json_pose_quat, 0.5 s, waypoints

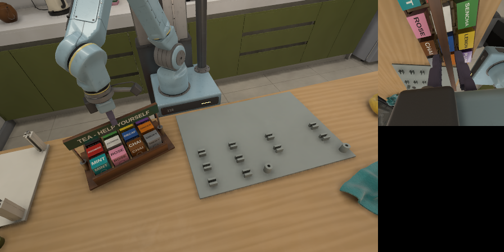R 448 -236 166, 0 0 -100, -96 -29 0, 22. Base. Camera 899 -95 555, -68 13 -72, 24 97 -6
{"arm": {"position": [0.448, -0.236, 0.166], "rotation": [0.001, -0.804, 0.594, 0.002], "gripper": 0.022}, "base": [0.000, 0.000, 0.000]}

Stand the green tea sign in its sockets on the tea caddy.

{"arm": {"position": [0.420, -0.219, 0.243], "rotation": [-0.001, -0.804, 0.595, 0.004], "gripper": 0.072}, "base": [0.000, -0.001, 0.000]}
